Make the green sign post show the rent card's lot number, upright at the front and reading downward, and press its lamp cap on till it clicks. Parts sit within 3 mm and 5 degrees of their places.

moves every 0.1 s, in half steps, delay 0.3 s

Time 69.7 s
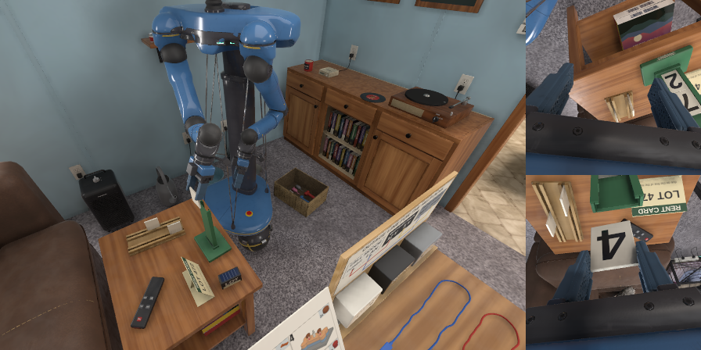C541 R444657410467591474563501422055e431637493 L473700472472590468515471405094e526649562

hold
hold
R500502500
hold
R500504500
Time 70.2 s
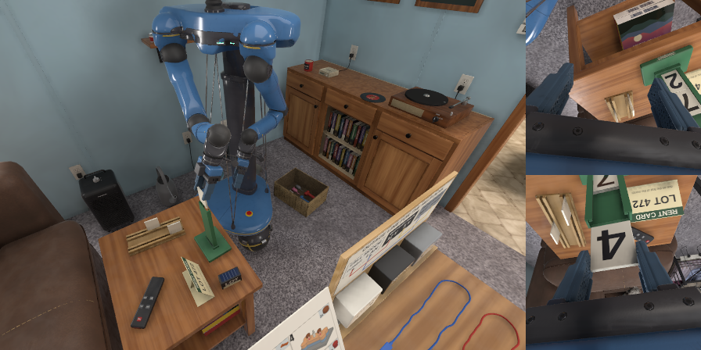C541 R449658410466591475560500420055e435634492 L473700472472590468514471405094e526649562

R498506501
R498510501
R498512501
R498514501
R500516500
R500520500
R500522500
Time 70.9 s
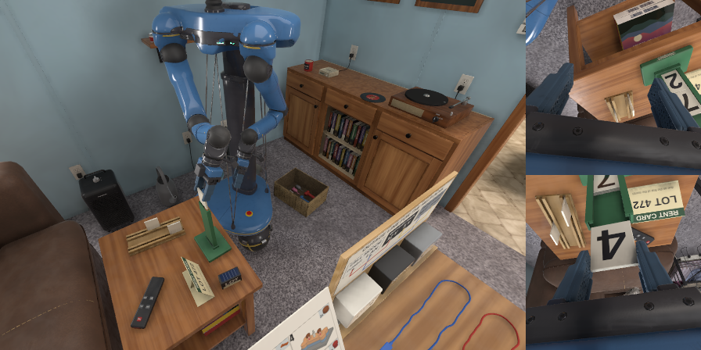C541 R449659410466591475560500420055e435635492 L473700472472590468515471405094e526649562

R500528500
R500536500
R500538500
R500534500
R500522500
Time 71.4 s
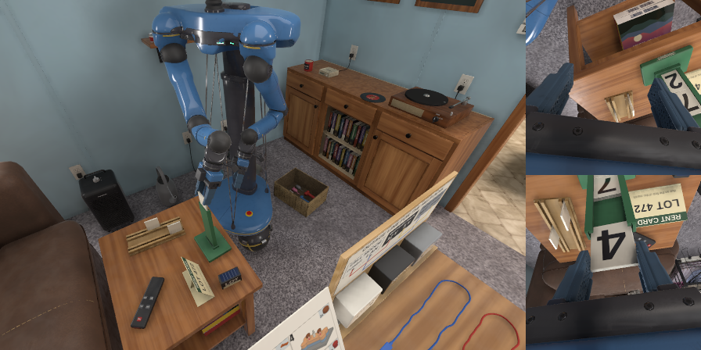C541 R449665410466591475560500420055e434636494 L473700472472590468515471405094e526649562

R500510500
hold
hold
hold
R500502500501500502513
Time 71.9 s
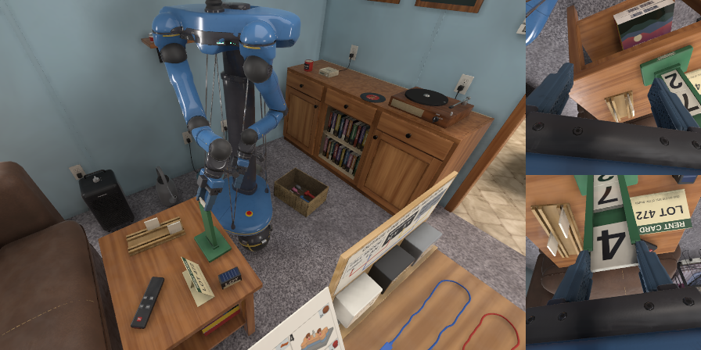C541 R449672410466591475560500420055e434638495 L473700472472590468515471405094e526649562

hold
hold
hold
hold
hold
hold
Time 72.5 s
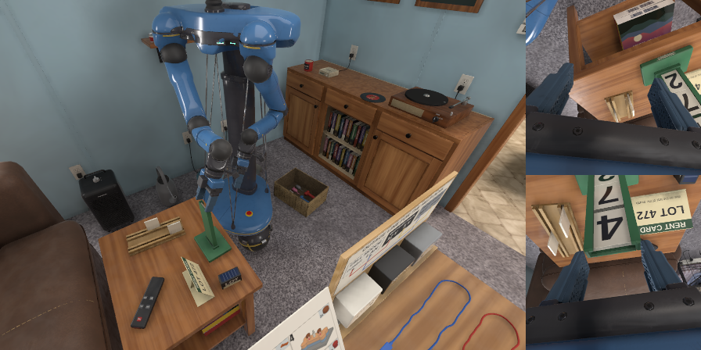C541 R449672410466590475560501420068e434638495 L473700472472590468514471405094e526649562

hold
R488486503 L500504472502498499476
R472472507500498500500 L501504442504494500500
R445480513500494500500 L500508419507492500500
R420494518500490500500 L499512406509492499500
R404498521500490500500 L500514396509490499500
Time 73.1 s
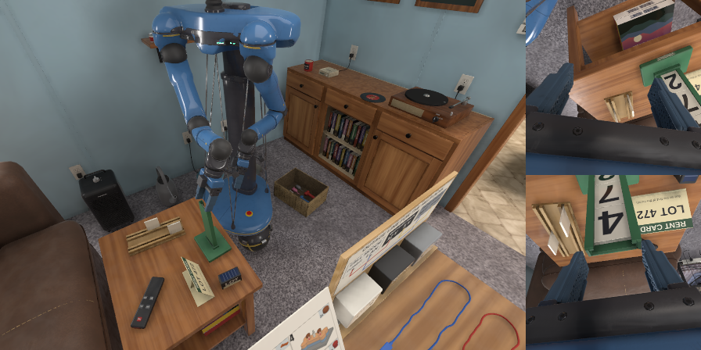C541 R448670411466590475560501420068e433638495 L473700469472591468515471405094e523651560

R400498523500490500500 L501516393509490499500
R398498524500488500500 L502516395509490499500
R397498525501488502500 L500518396509490499500
R397498525501490502500 L499520394509490499500
R398498524500490500500 L500520396506490499500
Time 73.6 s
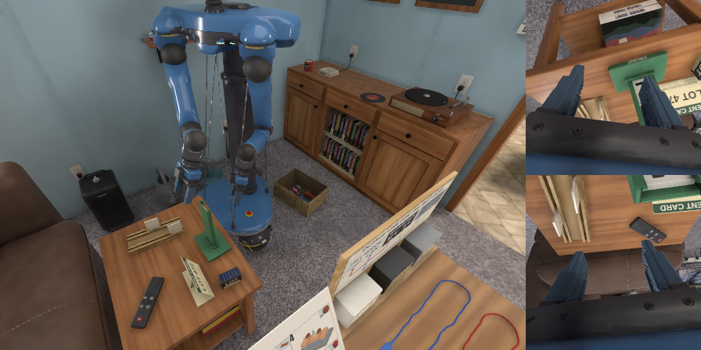C541 R426667416469591472567500425068e421648501 L473703443474593473523479405070e505666535

R398498524500488500500 L500520396506490499500
R398498524501488502500 L500520396509490499500
R400498523501490502500 L502520395510488501500
R406498522500490500500 L502520395507488500500
R419498519500492500500 L499520394507490500500
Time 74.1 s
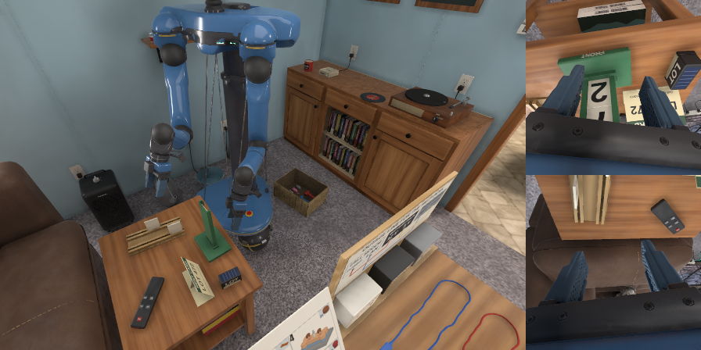C541 R397665423472591468575499434068e407656509 L473708414477595479532487406070e498670503

R437498515501494502500 L498520397507490500500
R466500508 L501522402505490501500
R490502503 L502528411505492501500
R500502500500500500500 L500534436504494502500
L499536462503496501500
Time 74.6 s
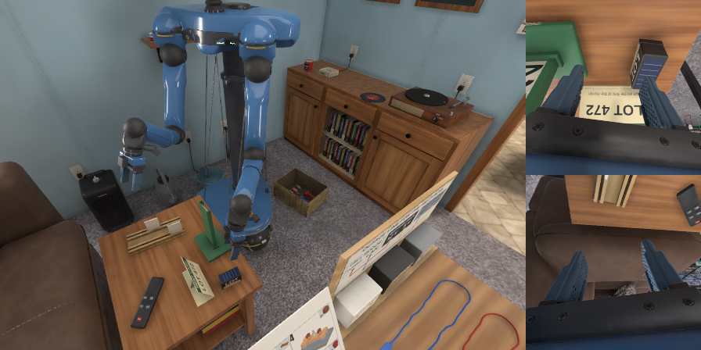C541 R374664428475591466581500441068e397658513 L473713384478596486541496409070e495662472

L499526482
R501502502
hold
hold
hold
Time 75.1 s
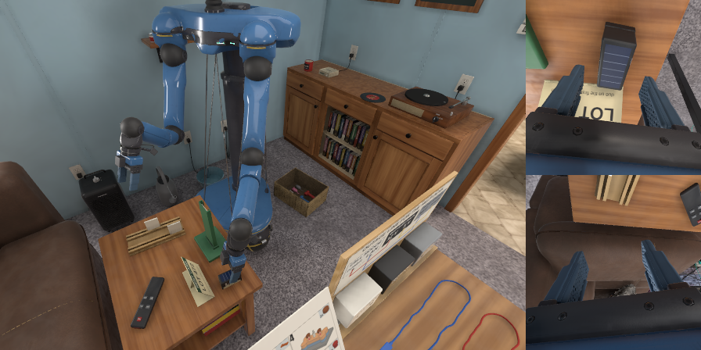C541 R372664428475591466581500441068e396658513 L473721369477597489546501411070e494650454

hold
L501516502
L502532503
L503538501
L502536499
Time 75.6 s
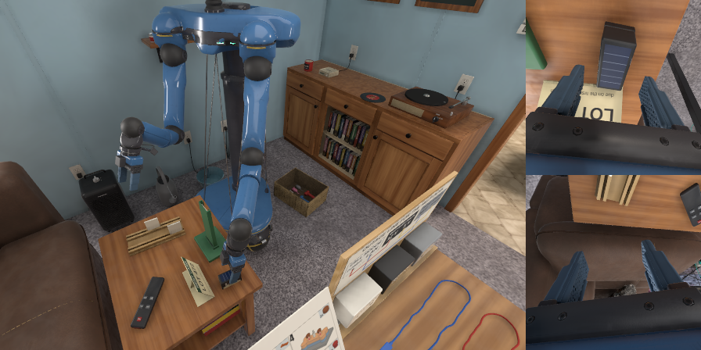C541 R372664429475591466581500441068e396658513 L473721369477597488546500411070e494651454

L501530502500498500500
L500522500
L500514500
hold
hold
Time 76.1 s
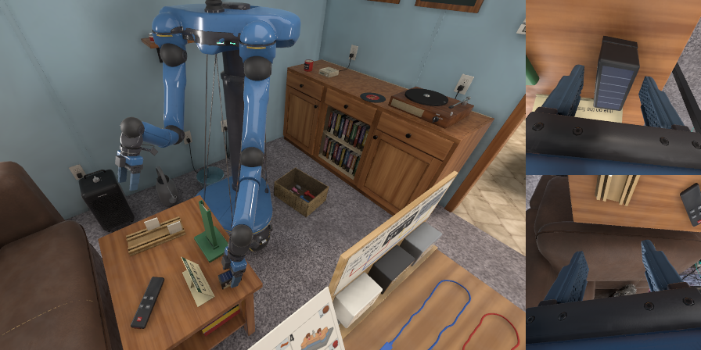C541 R372664429475591466581500441068e396658513 L473730369477597489546500411070e494649452

hold
L500502500500500500460
L500502500500500500460
L500502500500500500460
hold
L500502500500500500463
hold
L500504500
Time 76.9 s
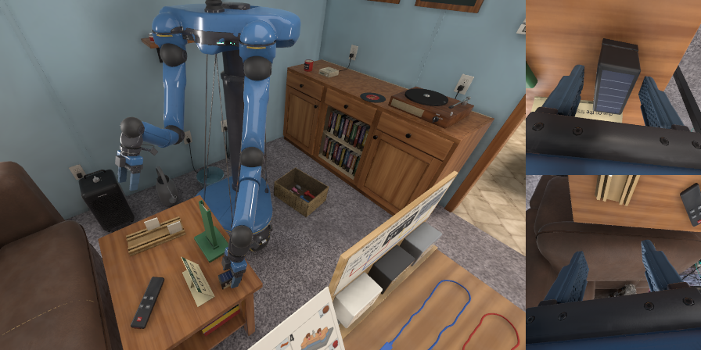C541 R372664429475591466581500441068e396658513 L473731369477597488546500411063e494649452

hold
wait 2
R500498500 L499500498
R500488500e498484497 L499490498e501488502
R500474500e499468498 L500474500e501472502
R500460500e498458497 L502460499e502462503
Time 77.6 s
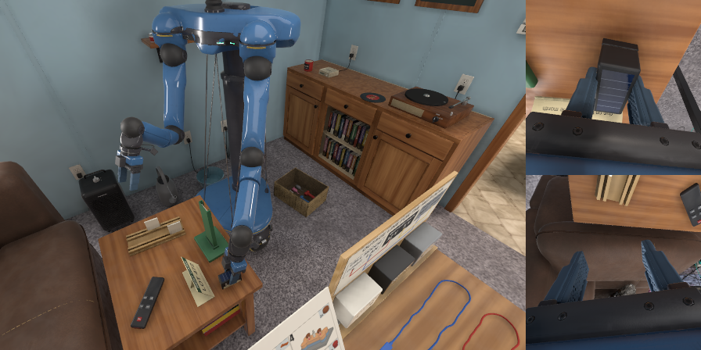C541 R372664429475591466581500441068e396658513 L473731370477597489546501411039e494649451

R501452502e498456492 L500450500e501466506
R501456502e499458494 L500454500e501466506
R500462500e498458497 L500462500e501464502
R500464500e499460498 L500464500e501462502
R500462500e498458497 L499462498e501462502
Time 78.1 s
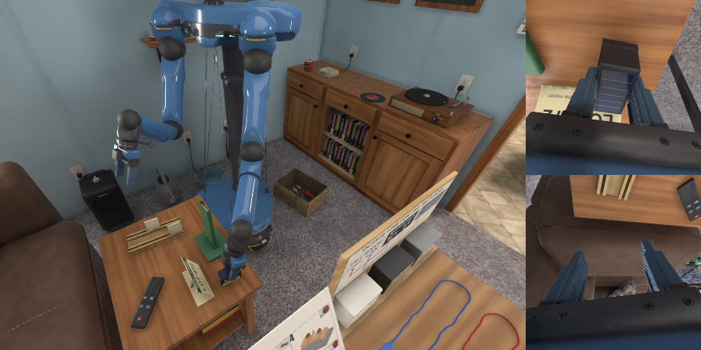C541 R372655429475591466581500441068e396651512 L473722369477597488547500411039e494642452

R500462500e498460497 L500462500e501462502
R500466500e499460498 L500464500e501462502
R498464501e499460498 L500464500e501462502
R499464503e499460498 L500464500e501462502
R501466502e500460500 L500466500e500460500
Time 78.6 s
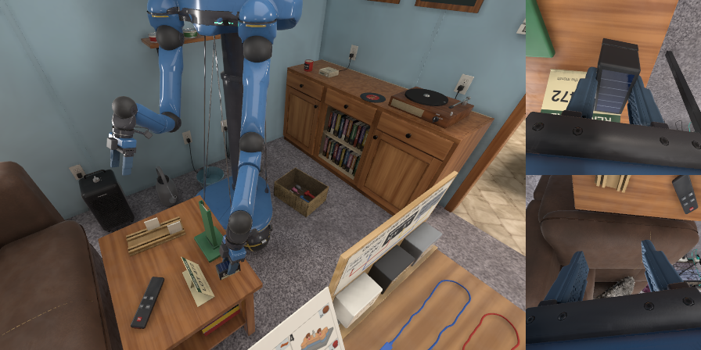C541 R372644429475591466581500441068e396640512 L473711369477597488546500411039e494631452

R500476500e500462504 L500476500e500456496
R500490500
hold
hold
hold
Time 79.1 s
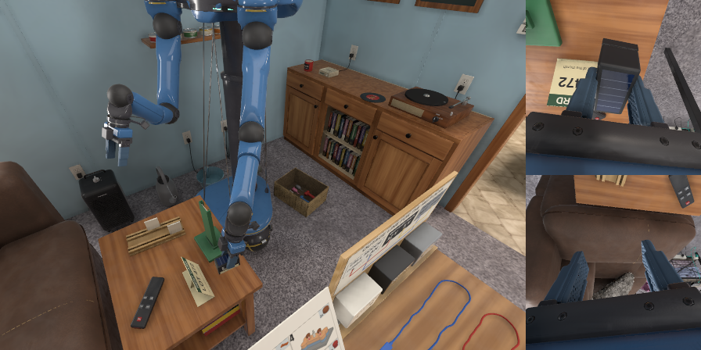C541 R372634429475591466581500441068e396629513 L473701369477597488546500411039e494619452

hold
L500480500498488501500
L499460503498474501500
L495454507500468500500
L491454512502466499500
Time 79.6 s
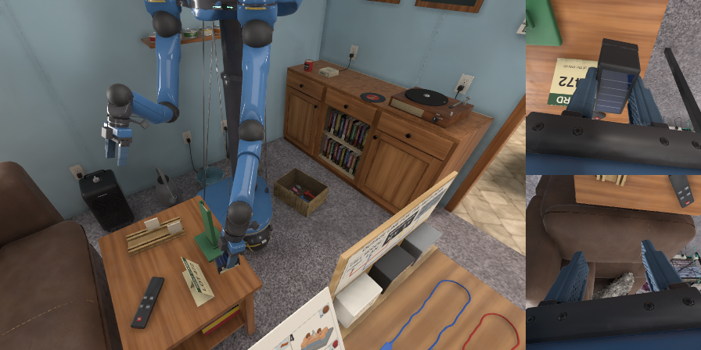C541 R372634429475591466581500441068e396629513 L473701369477597488546500411039e494619451

L488456516500464500500
L488460519500464500500
L487462521501464502500
L486464524500464500500
L484464525500464500500
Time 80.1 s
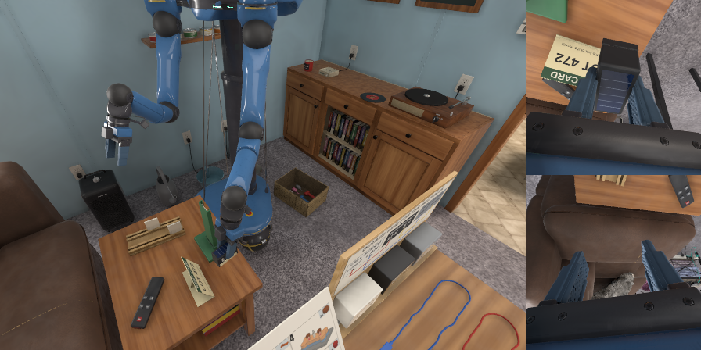C541 R372634429475591466581500441068e396629513 L472688372482597481571500429039e493626462

L484464525500464500500
L485464527502464499500
L487464526500464500500
L485466527501464502500
L484468528501464502500
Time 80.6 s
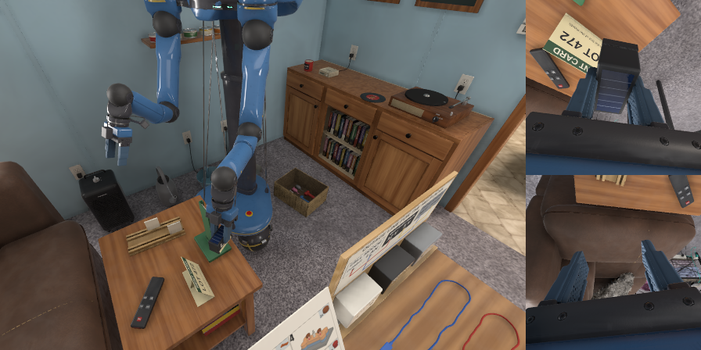C541 R372634429475591466581500441068e396629513 L468678379489597476591500458039e491631470

L480470530500464500500
L481474534502464499500
L480478537502464499500
L478482538500464500500
L477488541500464500500
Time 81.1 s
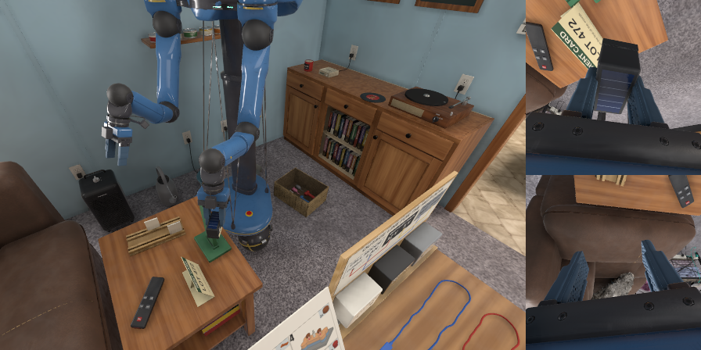C541 R372634429475591466581500441068e396629513 L463668386498596474600500492039e488633475

L476494542501464502500
L476498542501464502500
L476502542500464500500
L476506542502464499500
L477508544502464499500
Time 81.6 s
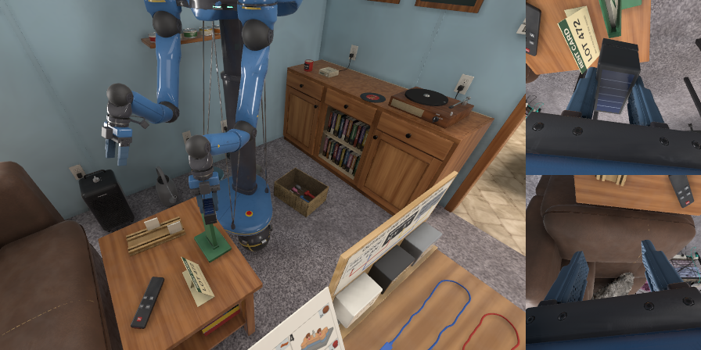C541 R372634429475591466581500441068e396629513 L457663397507597475596500527039e485634480

L477508541500472500500
L479506535500482500500
L487504521
hold
L500502500501500502500
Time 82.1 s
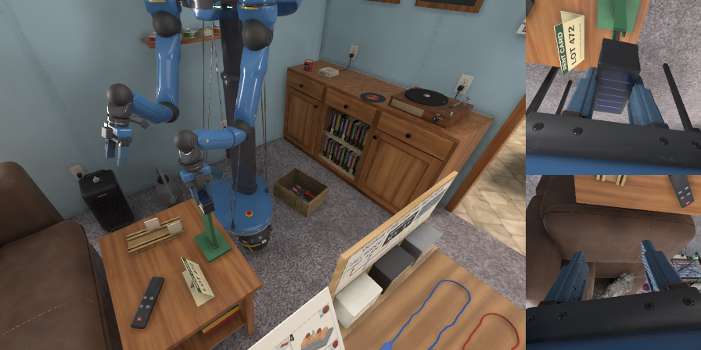C541 R372634429475591466581500441068e396629513 L451664409515597479582500557039e483635485

hold
hold
L501506497
L500510496499500498500
L501514497
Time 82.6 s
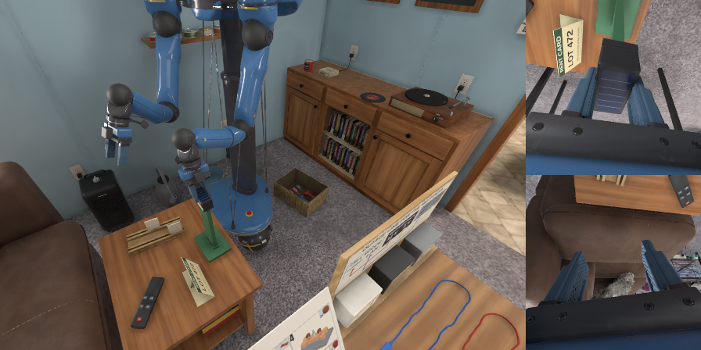C541 R372634429475591466581500441068e396629513 L449664412515597480580500560039e483635486

L500516500
L500516500
L500516500
L500518500
L500518500
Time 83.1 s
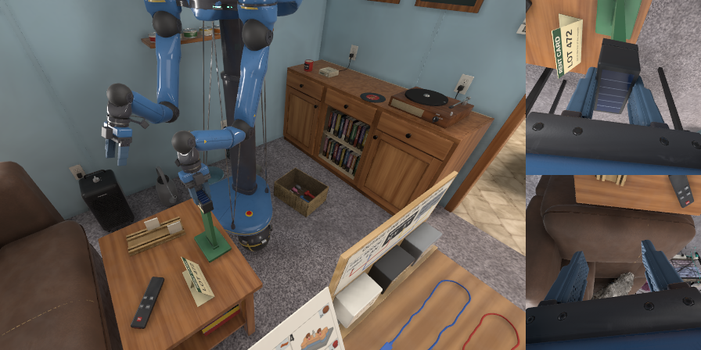C541 R372634429475591466581500441068e396629513 L449667411516597480580500560039e483635486

L500518500
L500522500
L500526500
L502528499500500500500
hold
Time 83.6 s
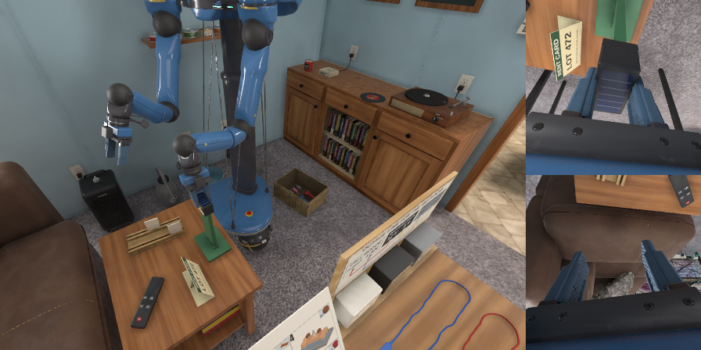C541 R372634429475591466581500441068e396628513 L449670411516596479580500560039e483635486

hold
L502516499
L502506499
L500500500
L500496500
hold
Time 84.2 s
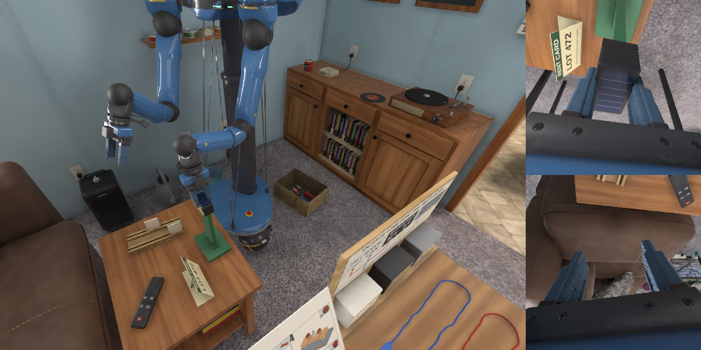C541 R372634429475591466581500441068e396629513 L449670411515597479580500560039e483636486

hold
L500496500500500500523
hold
hold
hold
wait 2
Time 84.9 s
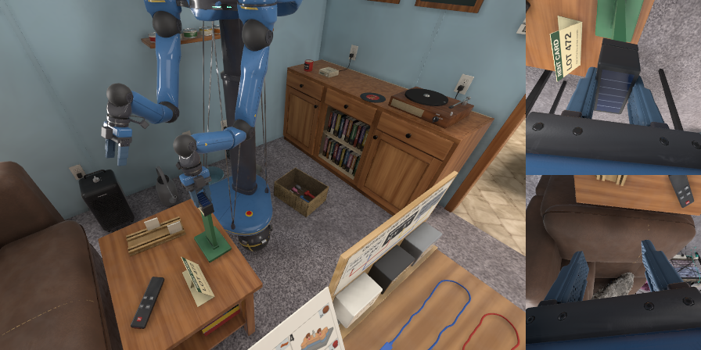C541 R372634429475591466581500441068e396629513 L449670411515597479580500560039e484636487

L500504500
hold
hold
hold
L501484502
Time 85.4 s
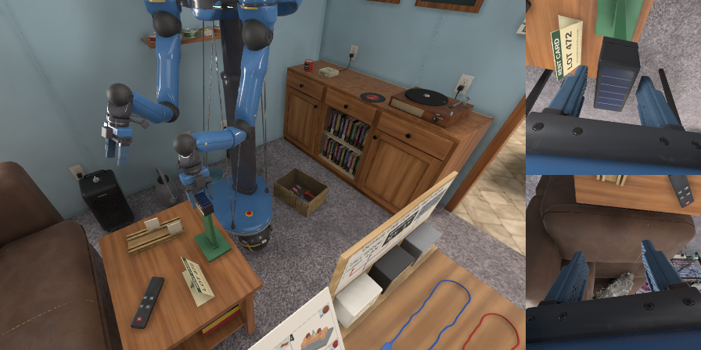C541 R372634429475591466581500441068e396629513 L449669411515597479580500560062e483636486

L500464500
L499448498493500504500
L498438497485500506500
L498430497480500509500
L498426497478500510500
